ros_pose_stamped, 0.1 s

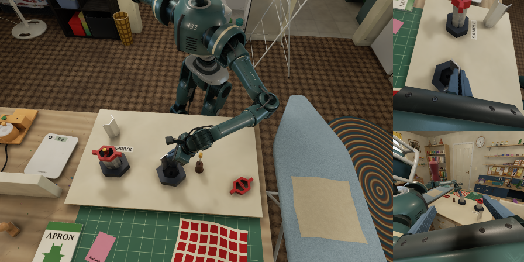R 288 -261 515, 27 96 -12, 94 -24 24, 110. L 518 394 172, 37 -47 -80, -78 -62 0, 3. Base. Camera 716 764 980, -37 -40 -84, -76 65 2
right_pose: {position: {x: 0.2882, y: -0.2607, z: 0.5151}, orientation: {x: -0.537, y: -0.520, z: -0.575, w: 0.334}}
right_gripper: {position: 0.1100}
left_pose: {position: {x: 0.5175, y: 0.3943, z: 0.1720}, orientation: {x: 0.855, y: -0.412, z: 0.282, w: 0.138}}
left_gripper: {position: 0.0033}
base: {forward: 0.0000, left: 0.0000, turn_left: 0.000}

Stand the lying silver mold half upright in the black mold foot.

right_pose: {position: {x: 0.2882, y: -0.2608, z: 0.5151}, orientation: {x: -0.537, y: -0.520, z: -0.575, w: 0.334}}
left_pose: {position: {x: 0.5175, y: 0.3943, z: 0.1640}, orientation: {x: 0.855, y: -0.412, z: 0.282, w: 0.138}}
left_gripper: {position: 0.0002}
base: {forward: -0.0002, left: 0.0000, turn_left: 0.000}
